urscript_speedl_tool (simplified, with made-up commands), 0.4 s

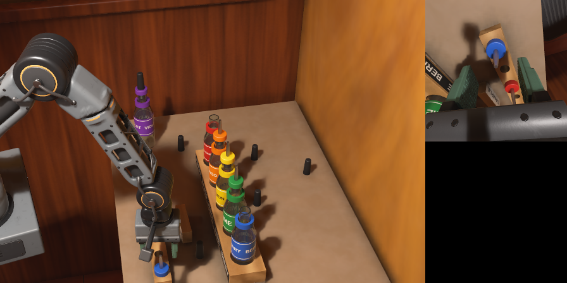R -120 1072 941, 0 100 0, -100 0 -2, 56. Base. Camera 1178, 0 63 78, 100 0 0

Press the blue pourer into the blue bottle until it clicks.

speedl(in_tool([0.000, 0.000, 0.049, 0.00, 0.00, 0.00]), a=5)
rq_move(103)
set_base([0.000, 0.000, 0.000])
